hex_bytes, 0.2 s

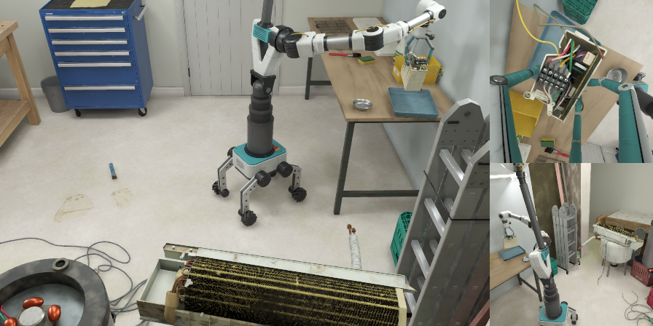R 896 954 2199, -2 100 0, -99 -2 11, 78, tips 0 -71 198, 22 27 197, -13 27 197. Base. Camera 1210, 0 59 81, 100 0 0

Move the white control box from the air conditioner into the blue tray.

7D37449917FD80287EA3E800800800800800800800800800800800800
